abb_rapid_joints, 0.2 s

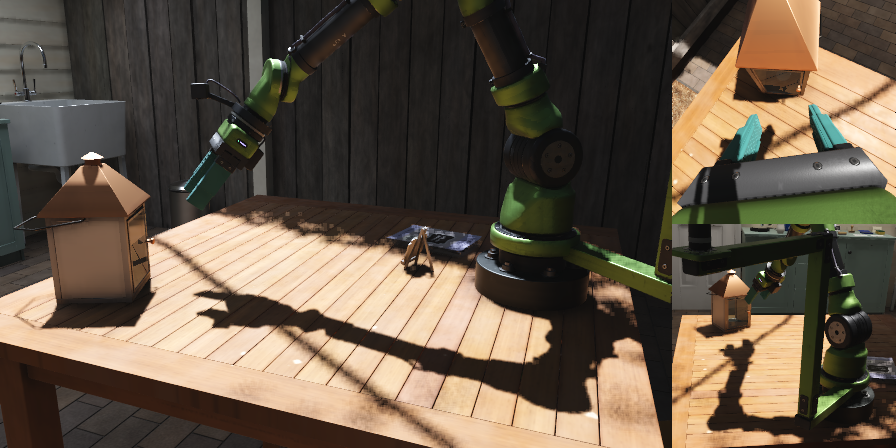R joints 11 24 -24 107 53 31 96, 475 -231 151, 62 -10 -78, -10 -99 4, 66. Camera 621 679 346, -37 -89 -26, -92 39 0
MoveAbsJ [11.5,23.5,-24.4,106.9,53.0,30.7,96.1], vmax, fine, tool0;
g_MoveTo 66.3;

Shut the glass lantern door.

MoveAbsJ [11.8,20.4,-24.0,109.9,54.3,29.9,94.3], vmax, fine, tool0;
g_MoveTo 94.0;
